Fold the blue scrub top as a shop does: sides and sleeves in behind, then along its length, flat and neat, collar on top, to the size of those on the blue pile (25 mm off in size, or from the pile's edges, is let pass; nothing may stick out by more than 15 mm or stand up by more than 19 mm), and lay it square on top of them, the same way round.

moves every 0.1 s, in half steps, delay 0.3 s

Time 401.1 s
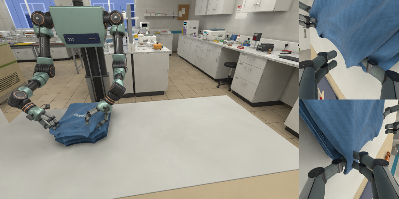C529 R367628409572567482565426484001t500491644i512509645m488509646e318575498 L419627415440572465563569536050t500534646i512467647m488467647e443575514

hold
hold
hold
hold
hold
hold
hold
hold
hold
Lt500500499
hold
hold
hold
hold
Lt500500501
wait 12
L499500504t500499500i500501500m500501500
L501500504t500495499i500504499m500504499
L503502505t500497500i500504500m500504500
Lt500497500i500503500m500503500
L503502505t500492498i500507499m500507499
L503500505t500495500i500505500m500505500
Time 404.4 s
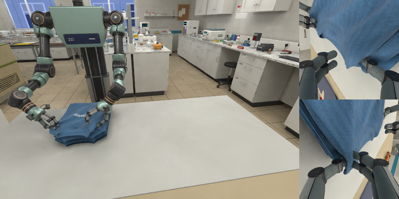C529 R367628409572567482565426484001t500491644i512509645m488509646e318575498 L419627415440572465563569536048t500533645i512468647m488468647e443575514

L505500505i500505500m500505500
L504500503t500500501i500501500m500501500
L504500503t500494499i500505499m500505499
L503500505t500496500i500504500m500504500
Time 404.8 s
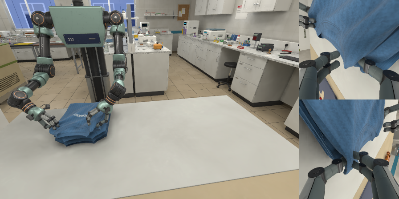C529 R367628409572567482565426484001t500491644i512509645m488509646e318575498 L420628416440572465563569536035t500526644i512474646m488474646e444575514

R502498502 L505500505t500496501
R504498503 Lt500497501i500503501m500503501
L504500503t500496500i500504500m500504500
R504498503 L503500505t500495500i500504500m500504500
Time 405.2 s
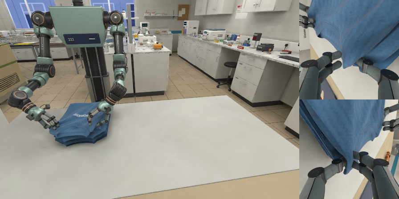C529 R367628409572567482565426484001t500491644i512509645m488509646e318575498 L420628416440572465563569536027t500522645i512478646m488478646e444575514

L503502505t500495500i500505500m500505500
R504498503 L503500505t500495500i500505500m500504500
R504498503 L503500505t500495500i500505500m500505500
L503500505t500495500i500505500m500505500
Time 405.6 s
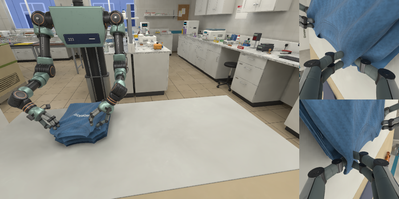C529 R368628409572567482565426484001t500491644i512509645m488509646e318575498 L421628416440572465563569536020t500518645i512482646m488482646e445575515

R504498501 Lt500495500i500505500m500505500
Lt500495500i500505500m500505500
R504496503 Lt500494500i500506500m500505500
L500496502t500494500i500506500m500506500
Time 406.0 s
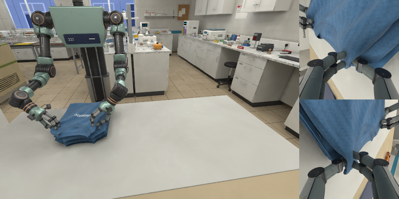C529 R368628409572567482565426484001t500491644i512509645m488509646e319575498 L422629417440572465563569536009t500513646i512487647m488487647e445575515

R502498502 Lt500498499i500507499m500507499
Li500509499m500508499
Li500510498m500509498
Lm500509498
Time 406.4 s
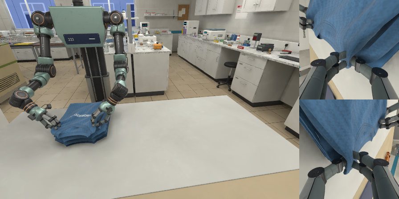C529 R369628409572567482565426484001t500491644i512509645m488509646e319575498 L422629417440572465563569536004t500510647i512490648m488489648e445575515

R502498502 Lt500488495i500509495m500508496
L502498502500500502500t500481492i500513493m500512494
R504498503 L505498503t500476489i500517491m500516492
R504498503 L508498502497500504500m500516492
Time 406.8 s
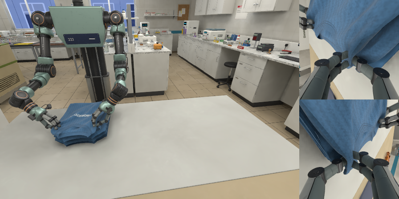C529 R369628409572567482565426484001t500491644i512509645m488509646e319575498 L422629417440572465563569536003t500513647i512494649m488494648e445575515

R505498503 L508496502
R505498503 L507496504497500504500
R505496503 L507496504497500504500
R505496503 L507498504497500504500
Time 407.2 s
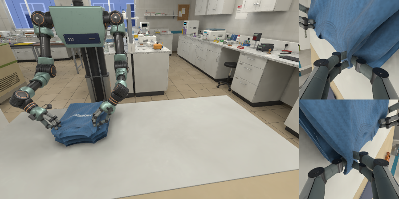C529 R370628409572567482565426484001t500491644i512509645m488509646e320575498 L423629417439571465561571536001t500511647i512493648m488493648e446575516

R505498503 L507498504497500504500
R505498503 L507496504497500504500
R504498503
R504498503 L504496503500500502500
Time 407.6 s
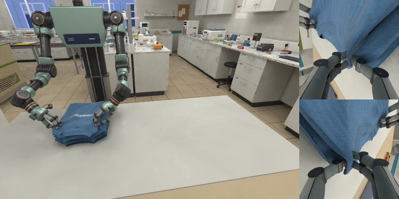C529 R371628409572567482565426484001t500491644i512509645m488509646e320575498 L424628417437569464560573534001t500511647i512493648m488493648e448575516

L502498502
hold
hold
hold
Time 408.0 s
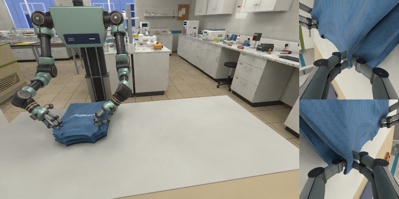C529 R372628410572567482565426484001t500491644i512509645m488509646e321575498 L425628417436567463558574534001t500511647i512493648m488493648e449575517

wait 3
R500496502 L502496502
L504494503
R502494502 L507494504
R504492503 L509492504
R505490503 L509492506
R505490503 L507490505
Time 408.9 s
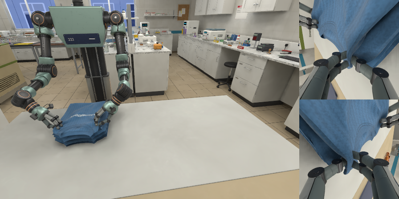C529 R372628410572567482565426484001t500491644i512509645m488509646e321575498 L426628417436567463558574534001t500511647i512493648m488493648e450575517

R504490503 L507490505
R504490503 L509490504
R504492503 L509492504
R504492503 L509492504
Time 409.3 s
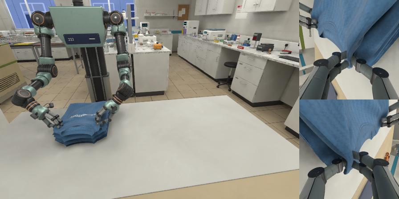C529 R373627410572567482565426484001t500491644i512509645m488509646e321575499 L427627418436567463558574534001t500511647i512493648m488493648e451575517

R504492503 L507492504
hold
R500498502 L502498502
R498502502 L500500502
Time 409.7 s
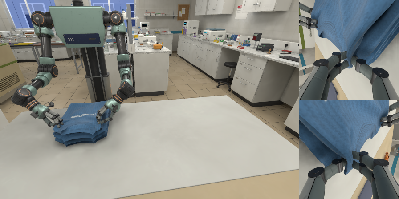C529 R373625410572567482565426484001t500491644i512509645m488509646e322575499 L429625418436567463558574534001t500511647i512493648m488493648e453575518

R496504501 L498504502
R496506501 L498506502
R494506501 L498506502
R494506501 L498506502
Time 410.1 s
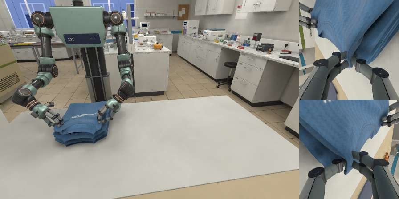C529 R374625410572567482565426484001t500491644i512509645m488509646e322575499 L430625419436567463558574534001t500511647i512493648m488493648e453575518

R496506501 L498506502
R496508501 L498506502
R496506501 L498504502
R496504501 L500504502
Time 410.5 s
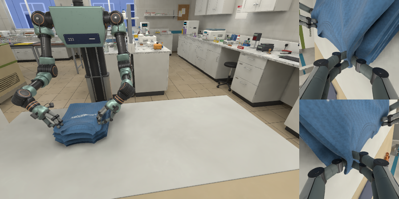C529 R373627410572567482565426484001t500491644i512509645m488509646e321575499 L429626418436567463558574534001t500511647i512493648m488493648e453575518

hold
hold
hold
hold
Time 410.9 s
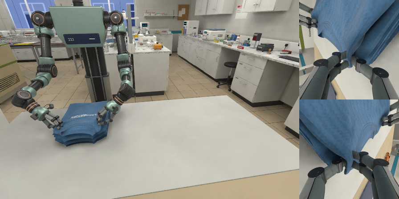C529 R372628410572567482565426484001t500491644i512509645m488509646e321575498 L429628418436567463558574534001t500511647i512493648m488493648e452575517

L500498502
Rt500511495i500491497m500490496 Lt500481490i500516492m500514492
R502496502t500505498i500496499m500496498 L500496502t500490494i500507495m500506495
Rt500495501i500504501m500505501 Lt500500498i500498498m500497498
R504494501t500492502i500507501m500507501 L498494502t500507499i500492498m500491499
R504492501t500489502i500510501m500510501 L498494502t500505500i500493499
R506490501t500492501 L496494499t500509500i500490499m500490500
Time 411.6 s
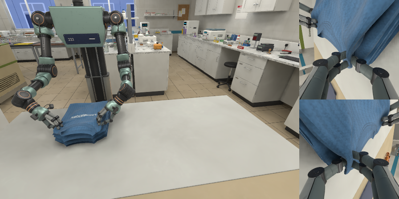C529 R372628410572567482565426484002t500490644i512510646m488510646e321575498 L429628418436567463558574534002t500511646i512491648m488492647e452575517

R506492501t500494500i500506500m500506500 L496494499i500493500
R506494501 L496492499t500506500i500494500m500494500
R504494501t500496500i500504500m500504500 L496492499t500505500i500494500m500494500
R504494501 L496494499i500496500m500496500
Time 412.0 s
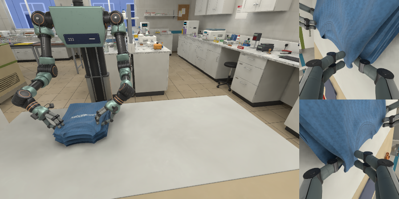C529 R373627409572567482565426484022t500480646i512519647m488519647e322575498 L428627418436567463558574534019t500519645i512483646m488483646e452575517

R502494500t500493500i500507500m500508500 L498494502t500508500i500492500m500492500
R500494500t500490500i500510500m500510500 L502494502t500510500i500490500m500490500
R494494501m500509500 L505496503
R492494500 L508494502
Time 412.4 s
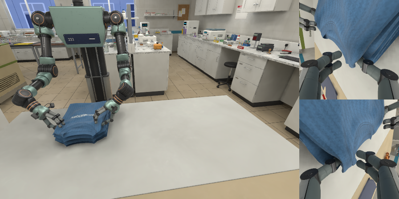C529 R374626409572567482565426484030t500476646i512523647m488523647e322575498 L428626417436567463558574534031t500524645i512477646m488477646e451575517

R488494500 L510494502500500498500
R488494500500500502500 L512492502
R488494498 L512494502500500498500
R488494500500500502500 L512494502500500498500
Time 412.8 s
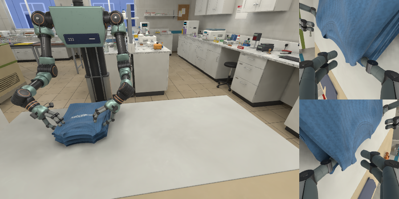C529 R373626409572567482565426484048t500467646i512532647m488532647e322575498 L429626418436567463558574534049t500533645i512468646m488468646e452575517

R488492500 L512494502
R488492500502500502500 L512492500500500498500
R488494498 L512492502
R488494498500500502500 L512494502500500498500
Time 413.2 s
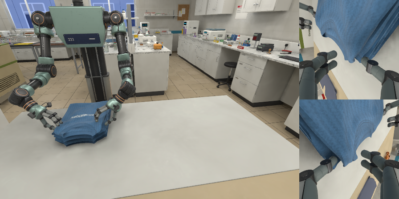C529 R370625408571568482566427484049t500466646i512532647m488533647e320575497 L431625418437569464559573534050t500534645i512467646m488467646e454575517

R490494500 L510496502
R494496501 L506494501
R496496501502500500500t500495500i500506500m500505500 L504494503502500500500t500505500i500495500m500495500
R498494502502502500500 L502494502502498498500
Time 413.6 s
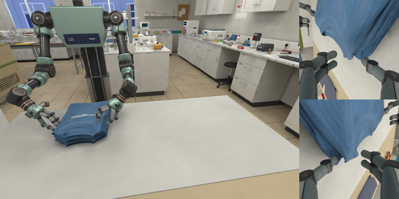C529 R368624408570569482567428484049t500466646i512532647m488533647e319575497 L434624418438569464560572535050t500534645i512467646m488467646e455575517

R498492502504504503500 L502492502504494499500
R497490504505506503500t500498500 L500490502506492499500
R499486504507508504500 L499486504508492500500
R499484504511512504500 L501484504510490500500
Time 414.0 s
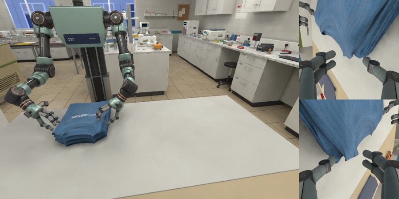C529 R367623407569570483567428482057t500462646i512537647m488536647e318574496 L435623418439570464560571536057t500538645i512464646m488463646e456574517

R499482506513514505500 L501482506514486501500
R496478507515516505500 L500480508516484499500
R496478509515516505500 L498478510517484497500
R498478512515518505500 L498478512517482497500
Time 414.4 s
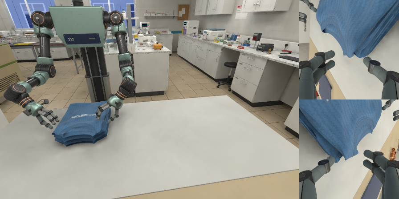C529 R367621408566573483568432473059t500461646i512538647m488537647e319575497 L435621418441573465557568545059t500539645i512463646m488463646e455575517

R497480514517518506500 L497480514518482500500
R497482516517518506500 L497482516518482500500
R498482518517518506500 L496482518518482500500
R500484522517518507500 L496484520518482500500
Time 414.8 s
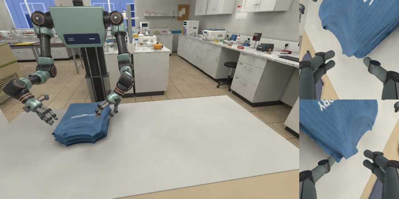C529 R366617409561577483566438457059t500461646i512538647m488537647e320575498 L435617420446578467552561560059t500539645i512463646m488462646e454575518

R499484524517518507500 L493484523519482498500
R499486524517518506500 L493486525519482498500
R499486526517518506500 L491486527518482500500
R498488530517518506500 L491488527518482500500
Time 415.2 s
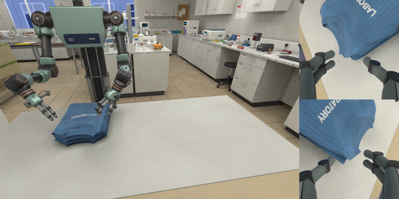C529 R365614413555582485562447442059t500461646i512538647m488537647e322576500 L434614423450582471543552573059t500539645i512463646m488462646e452576518

R498490532519518508500 L490490529519482498500
R499492535519518508500 L489490533519482498500
R501492535517518506500 L487492534518482500500
R500492539517518506500 L487492536518482500500
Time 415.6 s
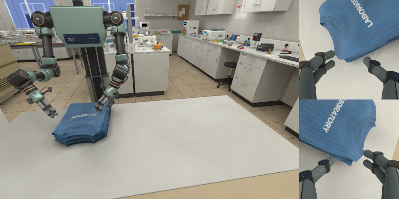C529 R365612419550586489556458428059t500461646i512538647m488537647e324576502 L433611428455586476533541585059t500539645i512463646m488462646e448576520

R500494541517518506500 L486494538518482500500
R500496543517518506500 L484496540516482499500
R499498545517518506500 L484498540517482497500
R501498545517518507500 L484498542519482498500
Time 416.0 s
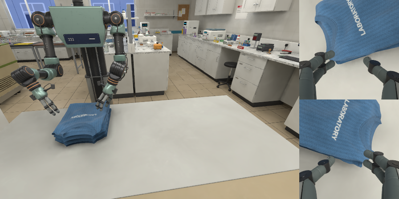C529 R365610426545589494547470417059t500461646i512538647m488537647e327577506 L430610435458589482522529593059t500539645i512463646m488462646e444577522

R502498543515516507500 L483498542518484500500
R500500541513514505500 L484500538515486499500
R501500537511512504500 L487500532513488498500
R500500531509510504500 L488500528510490500500
